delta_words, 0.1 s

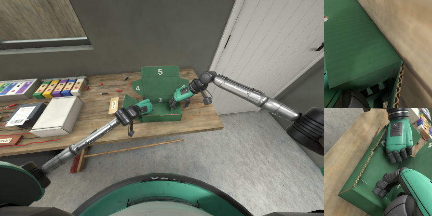R 100 475 380, 7 99 11, -100 7 0, 39, tips 15 21 124, 23 73 125, 7 76 126, -9 40 66, -21 39 59. L -106 514 425, -23 53 82, -97 -12 -20, 0, tips 16 -35 106, 20 -49 106, 7 -46 64, -10 -44 56, -22 -42 51. Base. Head 1 50. Camera 533, 0 79 61, 100 0 0

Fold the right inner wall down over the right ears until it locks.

R right 1 down 16 away 2 tipaway 5 cw 1 tipright 5 close 1t500500500i500500500m500499500r500500500l500500499 L left 3 down 6 away 2 tipaway 1t505475484i504518486m500501499r500501500l500500500 B500500500 E500500
